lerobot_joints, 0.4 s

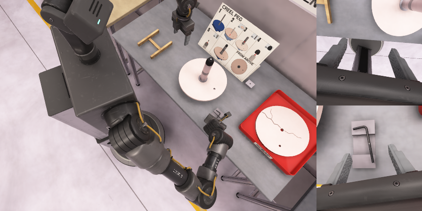R joints 28 48 -48 106 -48 -40 80, 514 -273 73, 47 24 -85, 44 -90 -1, 70. L joints 133 13 -131 117 -45 25 -163, 460 135 371, 0 0 -100, 14 -99 0, 80. Torso joints 918. Base. Camera 124 -399 1086, 11 33 -94, 91 -41 -3
{"right_j1.pos": 28.3, "right_j2.pos": 48.1, "right_j3.pos": -48.3, "right_j4.pos": 106.3, "right_j5.pos": -48.3, "right_j6.pos": -39.6, "right_j7.pos": 80.5, "right_grip.pos": 64, "left_j1.pos": 133.1, "left_j2.pos": 12.6, "left_j3.pos": -131.3, "left_j4.pos": 117.3, "left_j5.pos": -45.3, "left_j6.pos": 24.9, "left_j7.pos": -162.7, "left_grip.pos": 73, "t1.pos": 917.9, "forward.pos": 0.0, "left.pos": 0.0, "turn_left.pos": 0.0}

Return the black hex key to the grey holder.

{"right_j1.pos": 29.0, "right_j2.pos": 55.0, "right_j3.pos": -45.2, "right_j4.pos": 118.6, "right_j5.pos": -54.7, "right_j6.pos": -39.1, "right_j7.pos": 91.4, "right_grip.pos": 73, "left_j1.pos": 133.0, "left_j2.pos": 12.6, "left_j3.pos": -131.3, "left_j4.pos": 117.2, "left_j5.pos": -45.3, "left_j6.pos": 25.0, "left_j7.pos": -162.8, "left_grip.pos": 73, "t1.pos": 917.8, "forward.pos": 0.0, "left.pos": 0.0, "turn_left.pos": 0.0}
